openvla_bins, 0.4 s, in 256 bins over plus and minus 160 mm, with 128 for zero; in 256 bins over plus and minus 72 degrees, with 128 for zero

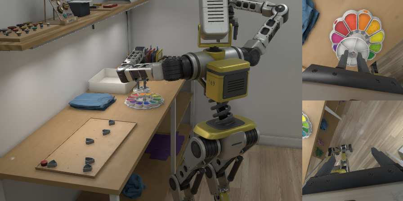R 434 -355 2098, 2 93 36, 88 -19 43, 110. L -57 -83 2160, 3 93 36, 98 -9 18, 27. Base. Camera 1588, -2 -93 -36

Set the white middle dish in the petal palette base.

128 128 128 128 128 128 255 138 146 148 128 129 128 49 128 128 128
